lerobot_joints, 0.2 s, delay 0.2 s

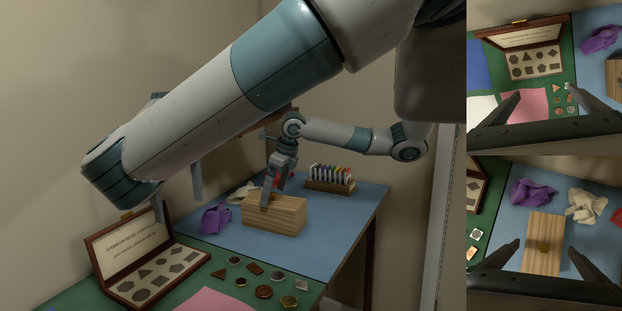R joints 13 26 -27 108 22 -90 26, 560 -246 114, 31 2 -95, 9 -100 1, 128. L joints 55 24 -65 92 58 -98 57, 614 122 216, 0 0 -100, 0 -100 0, 128. Torso joints 931. Base. Camera 8 659 589, 59 -75 -30, -80 -60 -8
{"right_j1.pos": 13.3, "right_j2.pos": 26.1, "right_j3.pos": -26.5, "right_j4.pos": 108.1, "right_j5.pos": 21.6, "right_j6.pos": -90.4, "right_j7.pos": 26.3, "right_grip.pos": 100, "left_j1.pos": 54.6, "left_j2.pos": 24.5, "left_j3.pos": -64.6, "left_j4.pos": 91.5, "left_j5.pos": 58.0, "left_j6.pos": -98.4, "left_j7.pos": 57.4, "left_grip.pos": 100, "t1.pos": 931.1, "forward.pos": 0.0, "left.pos": 0.0, "turn_left.pos": 0.0}

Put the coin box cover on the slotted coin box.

{"right_j1.pos": 12.3, "right_j2.pos": 25.6, "right_j3.pos": -27.1, "right_j4.pos": 104.9, "right_j5.pos": 20.4, "right_j6.pos": -86.6, "right_j7.pos": 25.6, "right_grip.pos": 100, "left_j1.pos": 54.6, "left_j2.pos": 24.5, "left_j3.pos": -64.6, "left_j4.pos": 91.5, "left_j5.pos": 58.0, "left_j6.pos": -98.4, "left_j7.pos": 57.4, "left_grip.pos": 100, "t1.pos": 931.1, "forward.pos": -0.1, "left.pos": 0.0, "turn_left.pos": 0.0}
